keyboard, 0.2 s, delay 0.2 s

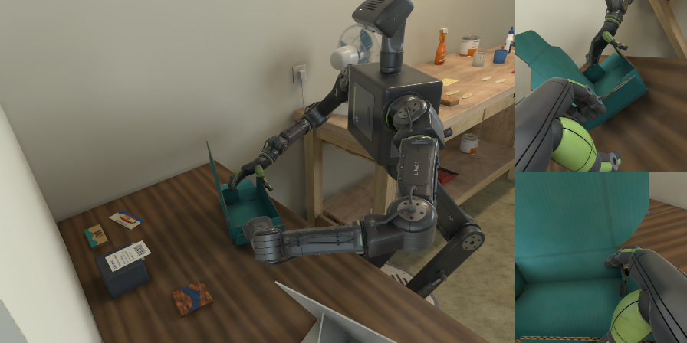R -97 714 1132, -8 64 -77, -99 -15 -2, 96, tips 16 -28 113, 21 112 120, 9 117 117, -14 118 116, -28 109 98. L -43 668 775, -6 93 36, 18 37 -91, 51, tips 15 -14 125, 21 -79 125, 4 -80 125, -13 -81 122, -28 -83 109. Base. Camera 778, -5 49 87, 100 10 0

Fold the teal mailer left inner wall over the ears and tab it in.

R> x1 thumb -1 1 0 index 0 -1 1 middle 0 -1 1 ring 0 -1 1 little 0 -2 2 L> a1 f12 w22 i1 q2 x1
